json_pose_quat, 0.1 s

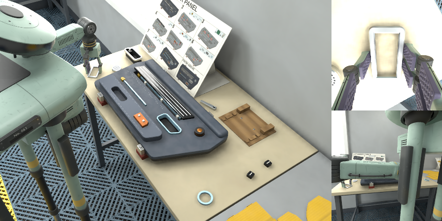R 642 342 840, 0 0 -100, -50 86 0, 51. Base. Camera -243 -817 1903, 57 45 -69, 62 -79 0
{"arm": {"position": [0.642, 0.342, 0.840], "rotation": [0.000, 0.260, -0.965, 0.000], "gripper": 0.051}, "base": [0.000, 0.000, 0.000]}

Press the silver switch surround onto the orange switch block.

{"arm": {"position": [0.642, 0.342, 0.845], "gripper": 0.041}}
